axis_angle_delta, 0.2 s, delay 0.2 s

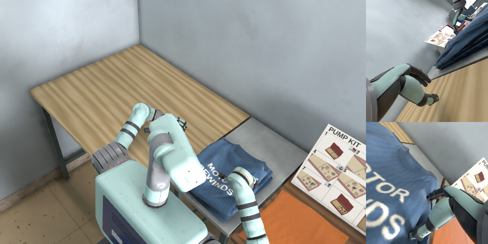R 490 -35 57, 1 0 -100, 100 0 1, 81, tips 13 -8 103, 17 84 106, 3 90 106. L 515 384 62, 37 -37 -85, -60 60 -53, 30, tips 13 -18 105, 18 -60 105, 4 -61 105. Base. Camera -264 -387 1174, 52 50 -69, 73 -69 5

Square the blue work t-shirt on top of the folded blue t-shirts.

right position: 0.0 0.0 -0.1; rotation: -0.19 0.95 0.26 0.6; gripper: 6.6; thumb: 0.1 0.2 0.0; index: 0.1 -1.0 0.2; middle: 0.0 0.1 -0.1
left position: 0.0 0.0 0.0; thumb: 0.0 0.0 0.0; middle: 0.0 0.0 0.0
base: 0.0 0.0 0.0
